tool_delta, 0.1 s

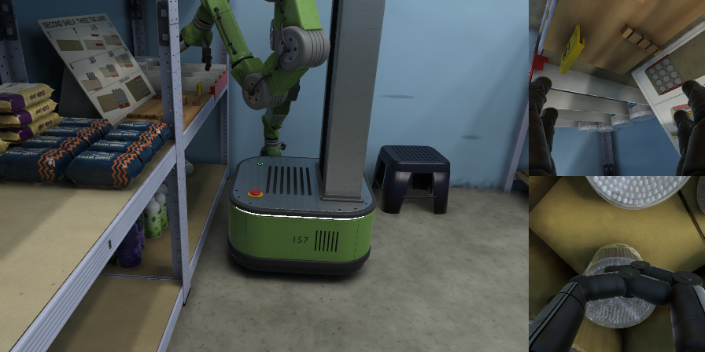R 47 731 1718, 0 100 0, 75 0 -66, 0, tips 18 27 96, 18 -3 120, -18 50 147, -18 -50 147. L -248 207 1420, -43 78 46, -83 -13 -55, 126, tips 18 74 147, 18 -74 147, -18 -74 147, -18 74 147. Base. Camera 817, 1 39 92, 100 -3 0

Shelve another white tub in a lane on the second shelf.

R500500500t500502505i500490489m500483500r500517500 L500500500500500500500i500500500m500501500r500501500 B500500500
